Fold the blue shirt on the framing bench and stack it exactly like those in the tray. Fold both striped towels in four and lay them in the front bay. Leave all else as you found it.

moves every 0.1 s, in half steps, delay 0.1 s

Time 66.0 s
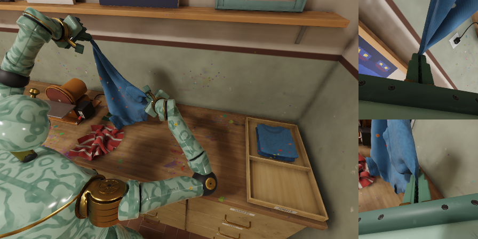C544 R459615407454534582557440556004e518642316 L401556430516541590420559487003e337577388

R515456505506508474500 L472512511491496478500
R513456505506508474500 L472514511491496478500
R511456506505508474500 L472512511491496478500
R511456506505508474500 L474514511491496478500
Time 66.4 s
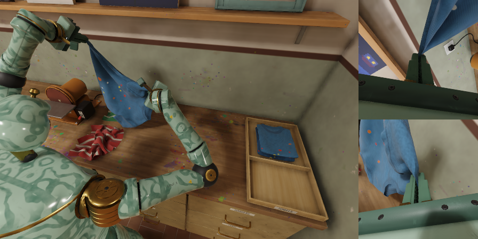C544 R463606408466538586548428550004e518634319 L395558433520543588431570481003e330580391

R511454506505508474500 L476516510491496478500
R509454507502508473500 L478516509491496478500
R508452508502508473500 L479516511491496478500
R505452507500506474500 L479516511489496479500
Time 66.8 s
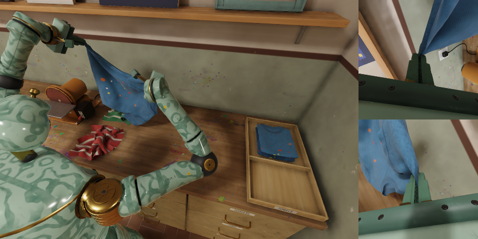C544 R465597410478541588537420547004e516624324 L390562435525545586444579475003e323584393

R505452507500506474500 L480518510489496479495
R504450509500506474500 L482518508489494479500
R502450510498506475500 L483518507489494479500
R501450508496506476500 L486518508489496479500
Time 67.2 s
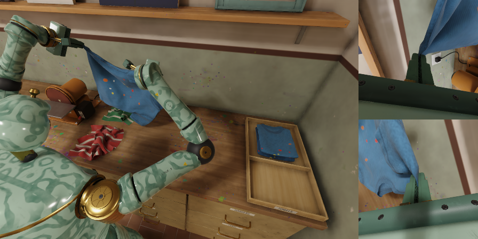C544 R466587412490545589524414546004e513613328 L386566437529547583458584467003e318588395

R499450509496506476500 L486520508487496479500
R497450510496506476500 L488520507487494479500
R497450510496506476500 L490520506487494479500e488520507
R497452510495506478500 L492518506490494480500e490522508
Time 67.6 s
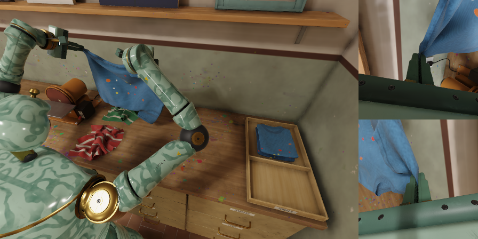C544 R466577414501549587511413548004e507600332 L384570439534549580472587458002e313592396

R499470507496504484500
R498486501 L498502501498498496500
hold
L501500497
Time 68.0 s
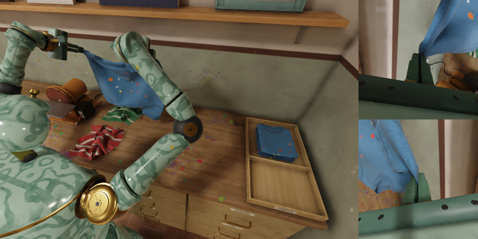C544 R465572415508550586504414550004e502592333 L383572440536550579479587455002e312595397

hold
hold
hold
hold
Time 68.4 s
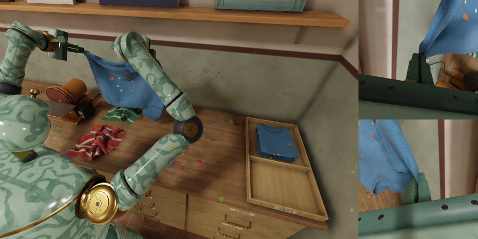C544 R466572415507550586504414550004e503592333 L383572440536550579479587455002e312595397

hold
hold
hold
hold
